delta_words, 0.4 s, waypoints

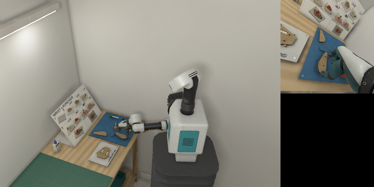R -118 1403 1391, -2 100 2, -81 -2 59, 33, tips 15 14 125, 14 79 126, 6 43 74, -10 40 66, -22 39 59. Base. Camera 1450, 0 59 80, 100 -1 0

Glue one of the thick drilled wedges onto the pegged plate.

R up 1 ccw 30 open 1t499500500i500500500m500500500r500500500l500500500 B500500500
